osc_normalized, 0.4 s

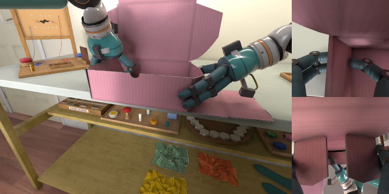R 517 28 815, -7 87 -50, -100 -7 1, 126, tips 0 -93 133, 12 77 145, -12 79 143. L 566 241 808, 50 5 -87, 2 -100 -4, 30, tips 0 25 129, 12 -22 130, -12 -21 130. Base. Head 17 25. Camera 183 27 936, 86 26 -43, 29 -96 0

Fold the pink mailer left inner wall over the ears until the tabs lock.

[0.000, 0.000, 0.000, 0.000, 0.000, 0.000, -1.00, 0.000, 0.004, 0.000, 0.000, -0.011, 0.001, 0.000, -0.007, 0.000, -0.003, 0.006, -0.027, -0.080, 0.053, 0.001, 0.71, 0.000, -0.034, -0.009, 0.000, 0.031, -0.009, 0.000, 0.027, -0.010, 0.000, 0.000, 0.000, 0.000, 0.000]
